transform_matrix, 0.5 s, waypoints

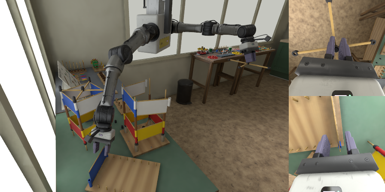R 170 -918 100, 4 -36 -93, -96 -28 7, 42. L 706 -143 391, 37 -29 -88, -62 -79 1, 14. Camera 598 -1286 676, -42 77 -48, 88 48 -1
right matrix: 0.283 -0.958 0.036 0.170 -0.891 -0.277 -0.359 -0.918 0.354 0.070 -0.933 0.100; gripper: 0.042
left matrix: 0.697 -0.617 0.366 0.706 -0.542 -0.787 -0.294 -0.143 0.469 0.007 -0.883 0.391; gripper: 0.014

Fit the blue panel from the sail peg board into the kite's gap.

right matrix: 0.276 -0.960 0.034 0.170 -0.893 -0.270 -0.360 -0.918 0.355 0.069 -0.932 0.090; gripper: 0.002
left matrix: 0.698 -0.616 0.366 0.706 -0.541 -0.788 -0.294 -0.143 0.469 0.007 -0.883 0.391; gripper: 0.000
